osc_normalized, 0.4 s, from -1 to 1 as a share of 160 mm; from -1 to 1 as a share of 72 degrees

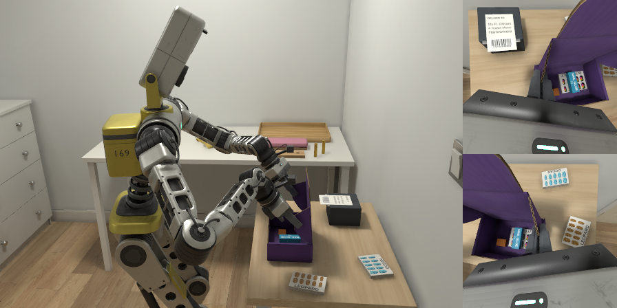R 448 -219 903, 65 6 -76, 12 -99 3, 2. L 490 -9 902, 57 -31 -76, -51 -86 -3, 2. Base. Camera 176 -1287 1543, 7 93 -35, 100 -9 -3

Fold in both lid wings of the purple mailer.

[-0.102, 0.105, -0.111, 0.012, -0.206, -0.238, 0.99, -0.138, -0.058, -0.107, -0.089, -0.188, 0.244, 0.99, 0.000, 0.000, 0.000]
